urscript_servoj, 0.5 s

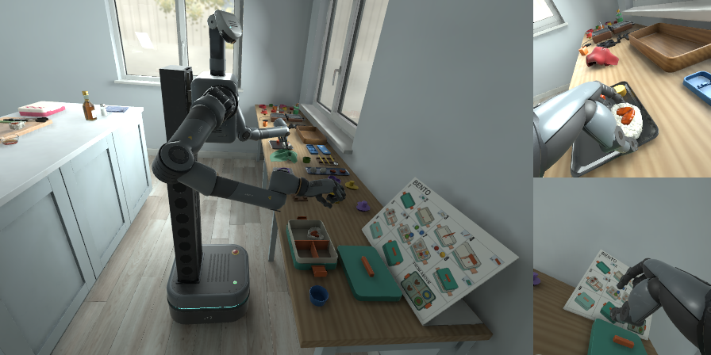R joints -37 65 -1 117 -61 -23 129, 487 -387 200, 67 0 -75, 74 -16 66, 22, tips 17 20 124, 26 74 125, 6 44 75, -13 40 67. L joints 13 19 31 68 -17 -57 76, 506 656 25, 35 -1 -94, 3 -100 2, 45, tips 17 -4 124, 27 -87 125, 6 -44 71, -13 -41 63. Torso joints 706. Base. Camera 125 -1113 669, 13 88 -46, 99 -10 8
servoj([-0.6529, 1.1401, -0.0149, 2.0501, -1.0713, -0.4069, 2.2498]) # right
rq_move(195) # right
set_thumb([0.017, 0.020, 0.124]) # right
set_index([0.026, 0.074, 0.125]) # right
set_middle([0.006, 0.044, 0.075]) # right
set_ring([-0.013, 0.040, 0.067]) # right
servoj([0.2291, 0.3254, 0.5415, 1.1846, -0.2988, -0.9926, 1.3223]) # left
rq_move(136) # left
set_thumb([0.017, -0.004, 0.124]) # left
set_index([0.027, -0.087, 0.125]) # left
set_middle([0.006, -0.044, 0.071]) # left
set_ring([-0.013, -0.041, 0.063]) # left
set_torso([0.706])
set_base([0.000, 0.000, 0.0000])

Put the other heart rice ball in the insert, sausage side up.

servoj([-0.6546, 1.1382, -0.0128, 2.0497, -1.0745, -0.4049, 2.2520]) # right
rq_move(197) # right
set_index([0.026, 0.073, 0.125]) # right
set_middle([0.006, 0.044, 0.074]) # right
servoj([0.2244, 0.3228, 0.5501, 1.2589, -0.2852, -1.0557, 1.2900]) # left
rq_move(178) # left
set_thumb([0.017, -0.008, 0.124]) # left
set_index([0.027, -0.084, 0.125]) # left
set_middle([0.006, -0.044, 0.069]) # left
set_ring([-0.013, -0.042, 0.061]) # left
